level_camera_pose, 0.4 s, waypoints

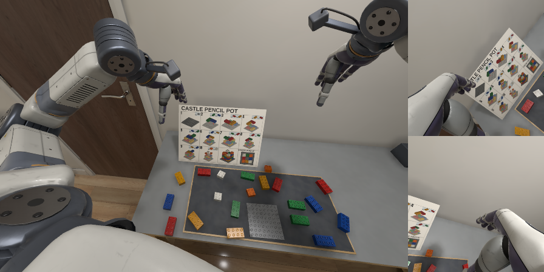R 325 228 394, 0 100 0, 45 0 89, 96, tips 15 -12 123, 21 106 124, 4 106 125, -13 107 122, -28 104 102. L -94 290 396, 0 100 0, -45 0 -89, 96, tips 15 12 123, 21 -106 124, 4 -106 125, -12 -107 122, -28 -104 102. Base. Head 27 46. Camera 712, 0 72 69, 100 0 0
R581557349500600500545500589096t500500500i500500500m500500500r500500500l500500500 L476573349500600500455500411096t500500500i500500500m500500500r500500500l500500500 B500500500 E500500

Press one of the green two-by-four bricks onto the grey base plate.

L476572349500600500455500411096 B535406602
